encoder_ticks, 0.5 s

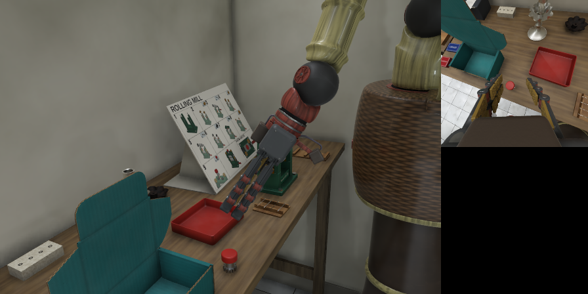R joints -72 5 75 69 -81 20 126, 318 564 145, 46 31 -83, 39 -91 -12, 58. Torso joints 378. Camera -4 1128 490, 50 -80 -33, -85 -52 -5
1234,2107,2900,2827,1125,2278,3479,58,378

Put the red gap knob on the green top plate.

1207,2247,2903,2708,1076,2305,3434,58,378
